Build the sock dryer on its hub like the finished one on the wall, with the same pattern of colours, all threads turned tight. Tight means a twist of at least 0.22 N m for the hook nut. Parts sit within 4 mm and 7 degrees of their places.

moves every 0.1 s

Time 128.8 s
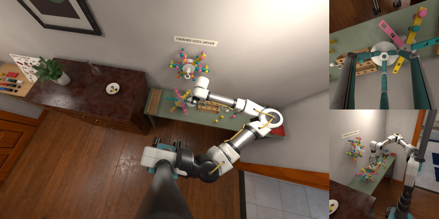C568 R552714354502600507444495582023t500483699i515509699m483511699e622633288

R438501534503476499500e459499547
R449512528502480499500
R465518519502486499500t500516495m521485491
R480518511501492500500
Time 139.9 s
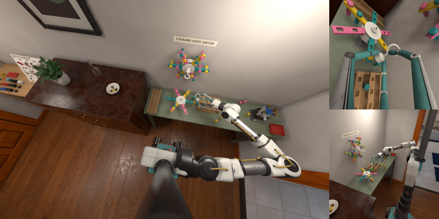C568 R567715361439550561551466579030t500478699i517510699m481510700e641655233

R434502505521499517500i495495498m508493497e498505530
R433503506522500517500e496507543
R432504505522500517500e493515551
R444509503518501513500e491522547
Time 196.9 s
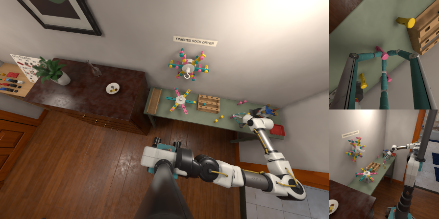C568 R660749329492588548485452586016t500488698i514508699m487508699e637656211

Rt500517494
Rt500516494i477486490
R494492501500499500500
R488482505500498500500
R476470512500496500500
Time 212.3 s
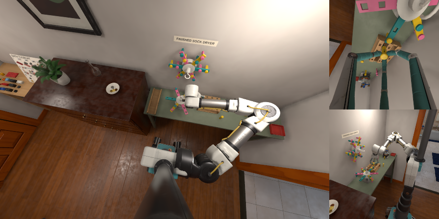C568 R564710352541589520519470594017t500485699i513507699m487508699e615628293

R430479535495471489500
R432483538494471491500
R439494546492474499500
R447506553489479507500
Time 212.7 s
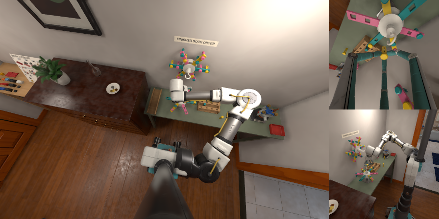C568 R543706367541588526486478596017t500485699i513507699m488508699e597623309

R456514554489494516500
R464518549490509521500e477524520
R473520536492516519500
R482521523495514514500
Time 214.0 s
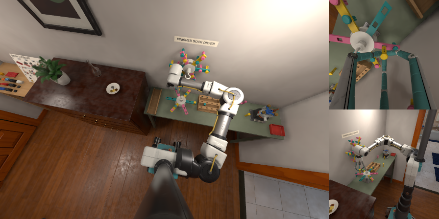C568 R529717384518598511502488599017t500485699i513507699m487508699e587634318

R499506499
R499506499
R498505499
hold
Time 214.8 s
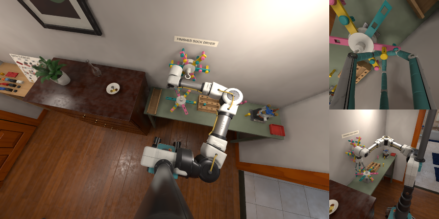C568 R529721384518598511503488599017t500485699i513508699m487508699e587636318

R499522500500500499500
R499526499
R499525499
R499520499
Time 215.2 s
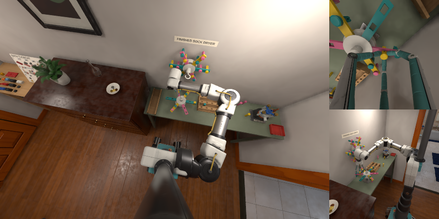C568 R529728384519598511503488599017t500485699i513508699m487508699e586640319

R499513499
Ri476484488
R499504499
hold
hold
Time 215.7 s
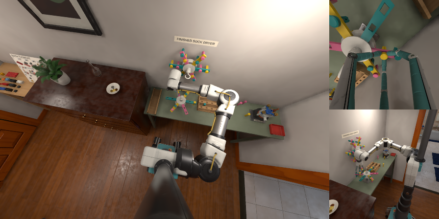C568 R529730384519598511502488599017t500485698i512508699m487508699e586642320

R499502499t500508497i488492495m512493495
R499501499t500500501i500500501m500500501
Rt500499500i501500500m499500500
Rt500498500i502501500m499500500
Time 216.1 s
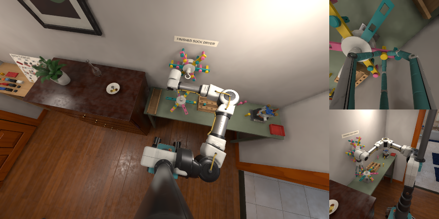C568 R529730384519598511502488599021t500484698i513509699m484509700e586642320

Rt500498500m499500499
Rt500497500i503501500m499501499
Rt500495500i505502500m498502499
Rt500494501i505502501m498501500
R499496499t500494501i505502501e501497499
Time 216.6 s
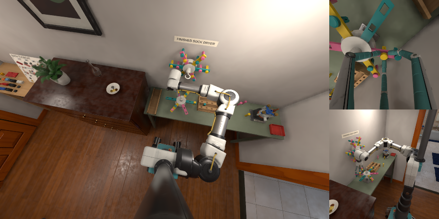C568 R529730384519598511503488599027t500481698i517510698m482511699e586642319

R499488499e500492499
R497484498t500496501e499489499
R492485495t500501500m499501500
R487492492t500501500
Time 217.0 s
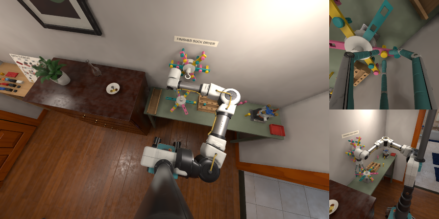C568 R528726383519598511503488599032t500477699i519511699m481511699e586639319

R485497491
R486500493
R491503495t500500501
R495505497
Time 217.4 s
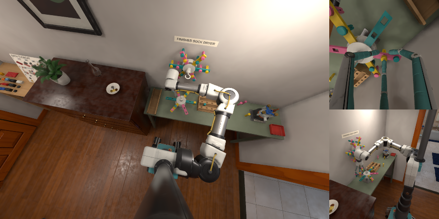C568 R524726381519598511503488599032t500478699i519511699m481511699e584639320

R498507499
R499507499
R499507499
R499508499
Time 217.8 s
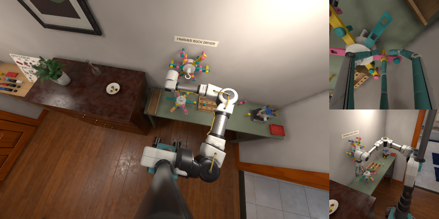C568 R524729381519598511503488599032t500478700i519511699m481511699e584640320

R499508499m499500501
R499507499
hold
hold
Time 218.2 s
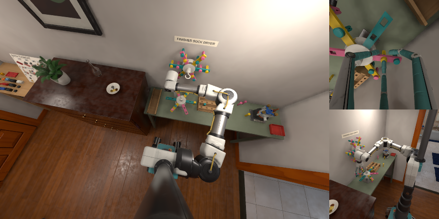C568 R524729382519597512502487599032t500478700i519511699m480511698e584641321

Rm500501502
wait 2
R500499499t500499500i501500501m499502503
R500491498499501501500
R500478490500503499500i501500500
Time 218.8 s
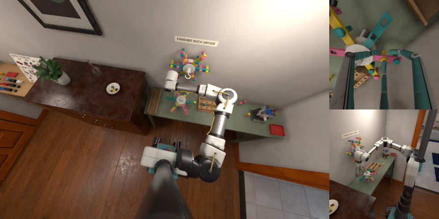C568 R524728381520597511503488599034t500477700i520512700m480512700e584640321

R499465479502507497500e504476494
R497451463504511494500m500499499e505466491
R496443452506515492500e500458490
R497440444507518491500m500499499e499456488
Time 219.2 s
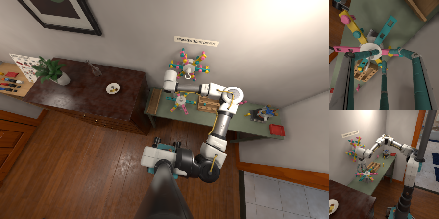C568 R524715371526596513512484598034t500477700i521512699m479512700e585630318

R502441441507519490500m500500499e497454486
R516448443507521489500e500451481
R533460448507522488500e505448474
R553483464505521488500e518465474
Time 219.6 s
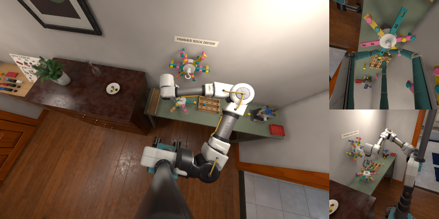C568 R529697353540591514532472591034t500477700i521512699m480512699e585614312

R567505480503519490500e530488477
R575523495501515493500e541511481
R577531502499512497500e549521479
R579532500497508503500
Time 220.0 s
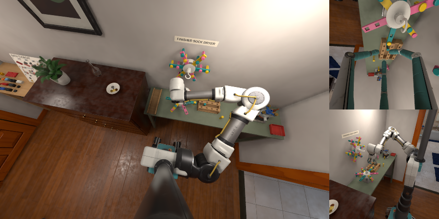C568 R551700348550586508545467583034t500477700i521512699m479512699e597613304

R579530496495504511500
R581527491493499521500e585545432
R581525487492495530500e584549415
R579521483491492537500e574549405
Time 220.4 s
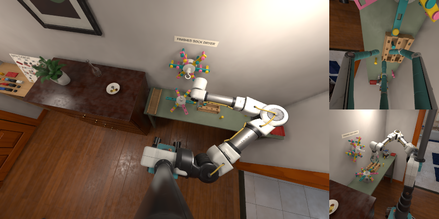C568 R576711346536593500552480583034t500477700i521512699m479512699e623626284

R575518480492489541500e557545406
R574519478495486541500e541543415
R574521477498483538500e527536431
R573526475501480523500
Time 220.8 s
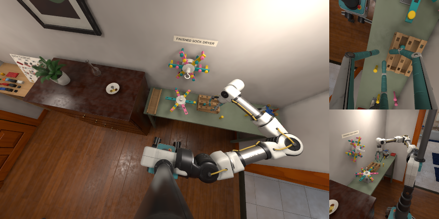C568 R598718339490599494543510590034t500477700i521512699m479512699e637640255

R569530474505477505500
R561534475507475485500
R552534477508475473500
R537531483507480473500
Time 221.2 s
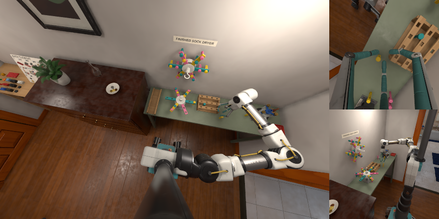C568 R623731330491600496515506599034t500477700i521512699m479512699e640647242

R523528488505486479500
R511519494
R504511497501497494500
hold
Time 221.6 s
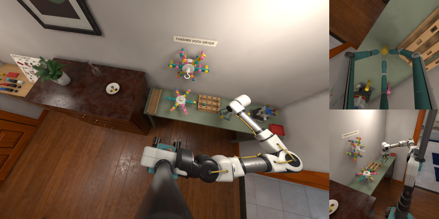C568 R631739328510600500503500600034t500477700i521512699m479512699e640650239

hold
hold
R499507499
R500515499
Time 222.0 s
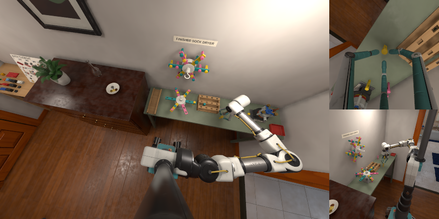C568 R631739328511599500503500600034t500477700i521512699m479512699e640650239

R500520499
R500518500t500503500i498499500m502499500
R499514499t500505500i496498500m504498500
R499509500t500505500i496498500m504498500
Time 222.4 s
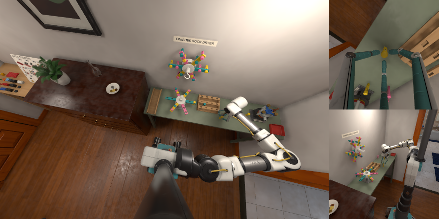C568 R632746328510599500503500600030t500480700i519511699m481511699e640651240

R499505499t500505500i496498500m504498500
Rt500505500i496498500m504498500
Rt500505500i496498500m504498500
Rt500501500i499500500m500499500
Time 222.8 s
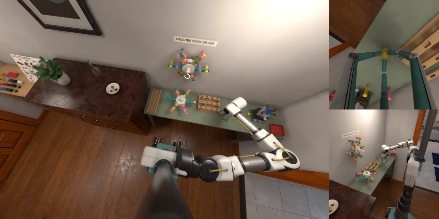C568 R632747328510599500503500600021t500485700i515509700m485509700e640652240

Rt500507497i491494496m509494496
Rt500514494i482489492m518489492
Rt500520492i476486489m524486489
Rt500519493
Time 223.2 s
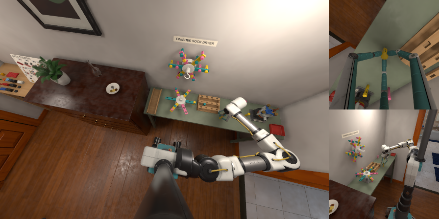C568 R632748328510599500503500600017t500487699i513508699m486509699e640652240

Rm523486490
Rt500517494
R495491501500499501500e500496502
R490477502500498502500e500493501
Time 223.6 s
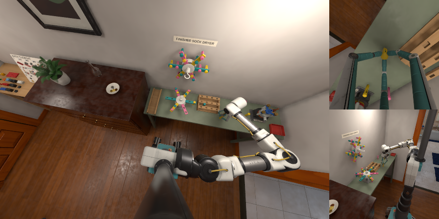C568 R632747328510599500503500600017t500487698i513508699m486509699e640652240

R480461506500496503500e500489501
R468447509500493505500e500488504
R457440512500490507500e498486510
R447439514501488507500e497483515
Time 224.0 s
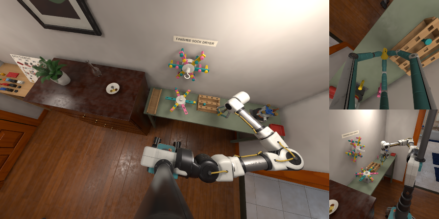C568 R620730331504600501494499600017t500487698i513508699m486509699e640647242

R438446515501486505500e495480524
R430456515500483503500e493479532
R423468514500481500500e490478540
R418479514500480498500
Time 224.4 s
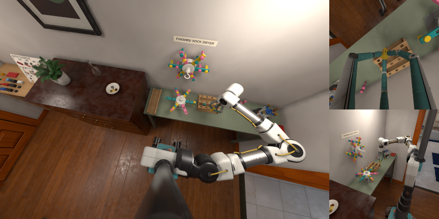C568 R601716336501600502478498598017t500487698i513508699m486509699e638640252

R415487513500479496500
R414491512500479496500
R414493512499479496500e469481563
R414493512499479496500e462478564
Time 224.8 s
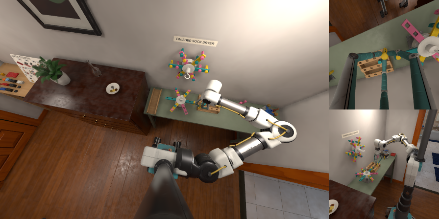C568 R570713342506600502452501588017t500487698i513508699m486509699e630633272

R414493514499478496500e455479565
R415493517499476497500e450484563
R417495521499475498500e447489559
R420497526500473500500e445495554
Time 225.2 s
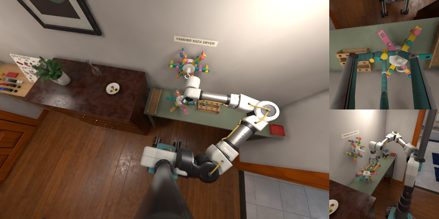C568 R546711347510600503433505574017t500487698i513508699m486509699e614626295

R422498533500472502500e447501548
R425500538501470504500e448507543
R430501541501469505500e451510537
R435502541502470505500
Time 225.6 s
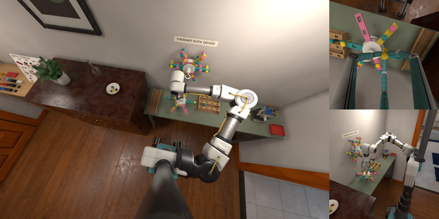C568 R518711361505600505410502543017t500487698i513508699m486509699e596627311

R446505535502475504500
R460511526502482503500
R477513515502489502500
R489509507
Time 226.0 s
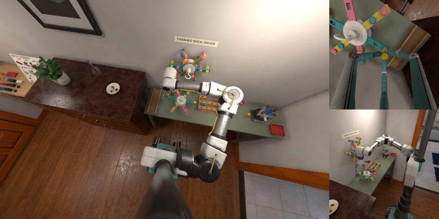C568 R506715370500600507403498524017t500487698i513508699m486509699e585632318

hold
hold
hold
hold
R499501499
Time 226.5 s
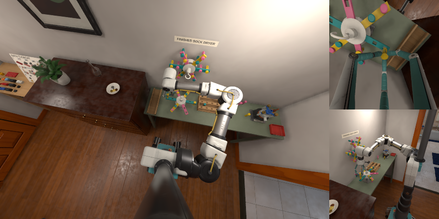C568 R505716371500600508403498523017t500487698i513508699m486509699e584633319

R499503499500501500500
R499504499
R499505499500501499500
R498505498500501499500
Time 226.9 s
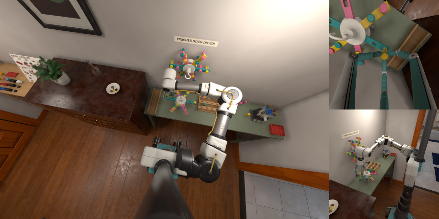C568 R505717371500600508403498524017t500487698i513508699m486509699e584633319

R498505498m523485489
R499504499
R499504499
hold
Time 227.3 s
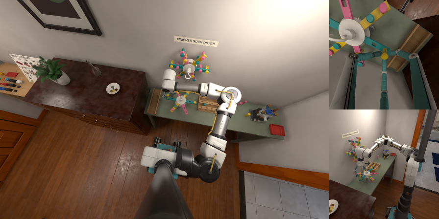C568 R505719370500600508403498524017t500487699i513508699m486508698e584634319

hold
hold
R499507500501499500500
R499516500501498500500
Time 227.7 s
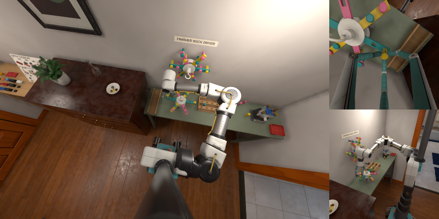C568 R505720371500600508403498524017t500487699i513508698m486508698e584635319

R499525500
R499529500500498500500e499515503
R499527499
R499523499
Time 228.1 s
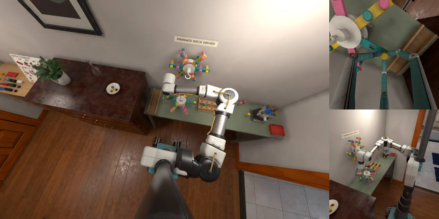C568 R505729371500600509402498522017t500487699i513508698m486508698e584639320

R499515499
hold
hold
R499503499t500513496i483490493m518489493
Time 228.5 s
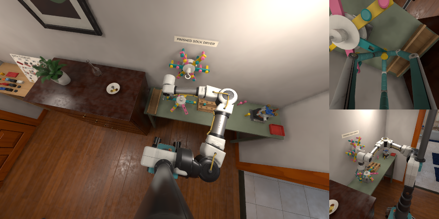C568 R505731371500600509402498522017t500487698i513508698m486508698e583641321

R499502499t500504499i494496498m506496498
R499501499t500499500i501500500m499500500
Rt500499500i501501500m499500500
Rt500498500i502501500m499501500
Rt500498500i502501500m499501500
Rt500496500i503502500m497502499
